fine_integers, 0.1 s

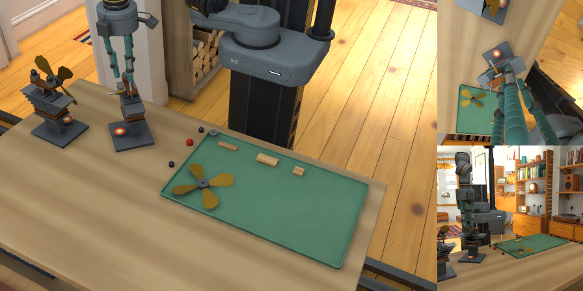R 395 -247 205, -1 0 -100, -46 -89 0, 35. Base. Camera 1233 449 899, -67 -32 -67, -45 89 3
39523,-24708,20488,-30503,7459,150,3469,0,0,0

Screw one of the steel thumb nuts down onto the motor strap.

39523,-24708,20488,-31358,268,61,3473,0,-3,-2
